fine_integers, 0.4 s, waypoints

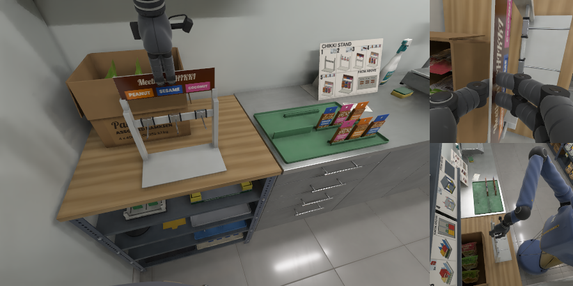R 570 318 326, 26 16 -95, -81 -50 -31, 0, tips 0 -19 178, 15 1 172, -15 1 172. Base. Camera 134 24 553, 68 22 -70, 31 -95 0
56996,31795,32567,-25000,13862,-2213,0,0,-1915,17839,1517,107,17224,-1517,121,17231,0,0,0

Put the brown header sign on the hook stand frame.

56996,31795,30567,-25055,13749,-2221,0,0,-559,17297,1517,-811,16753,-1517,-812,16752,-37,45,-6
